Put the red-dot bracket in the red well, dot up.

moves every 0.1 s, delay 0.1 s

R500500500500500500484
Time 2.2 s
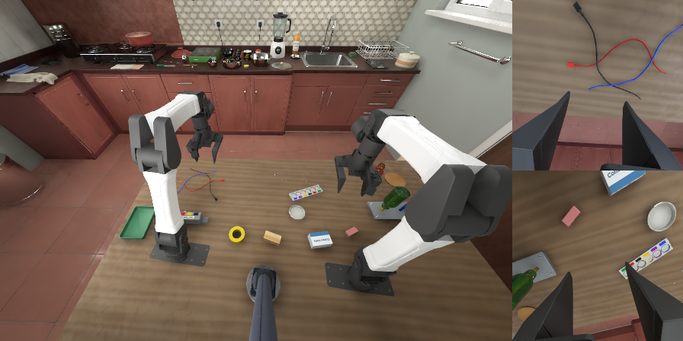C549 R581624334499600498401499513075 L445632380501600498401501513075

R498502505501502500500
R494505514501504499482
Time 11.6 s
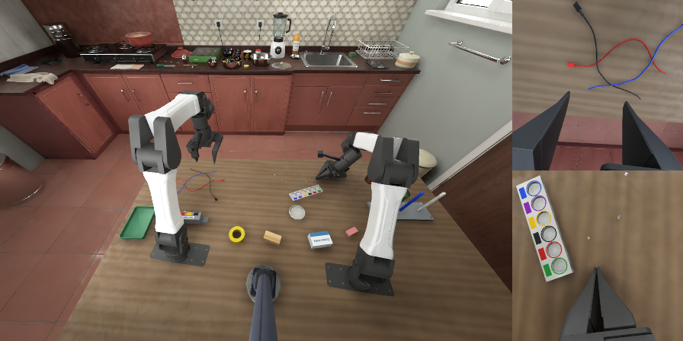C549 R571659376454589494480496598002 L445632380501600498401501513075

hold
hold
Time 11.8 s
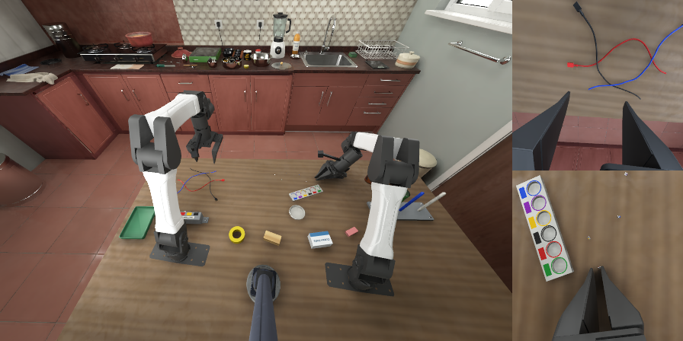C549 R571659376454588494480496598007 L445632380501600498401501513075

R501499501
R501492502502500499500
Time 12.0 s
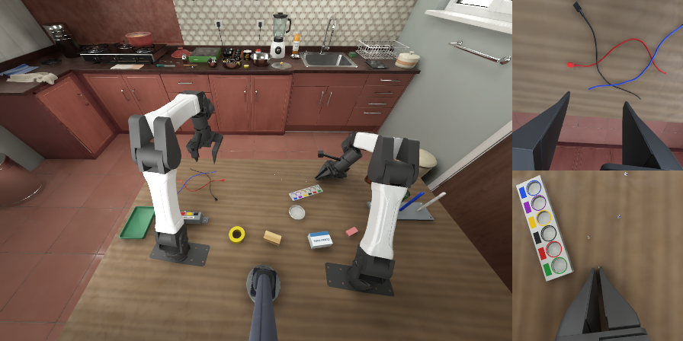C549 R571659376454588494480496598007 L445632380501600498401501513075

R502485502502500499505
R503480502
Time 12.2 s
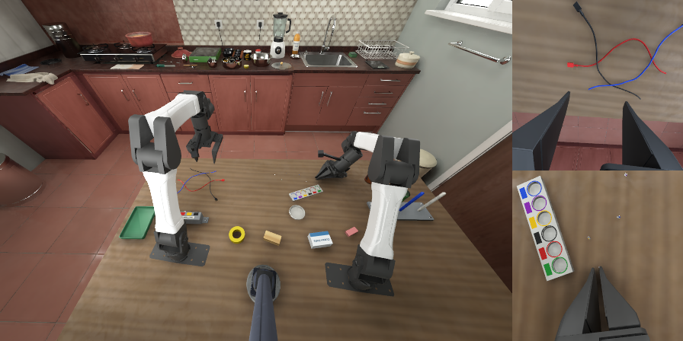C549 R571657376454589495480495598011 L445632380501600498401501513075

R501480503501500500500
R501486502
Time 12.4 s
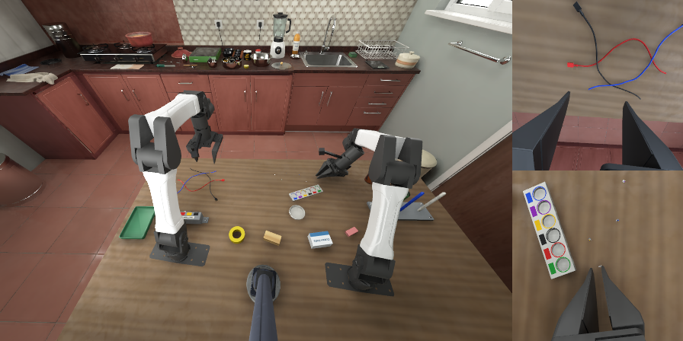C549 R571653377454589495479495598012 L445632380501600498401501513075

hold
hold
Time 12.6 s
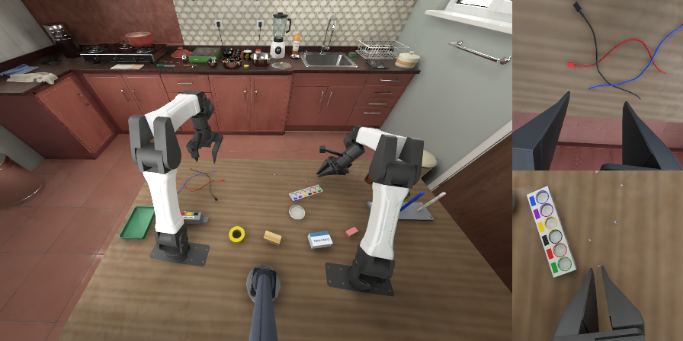C549 R571652377454589495480495598012 L445632380501600498401501513075

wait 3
R501495501502500493500
R501493500503500487500
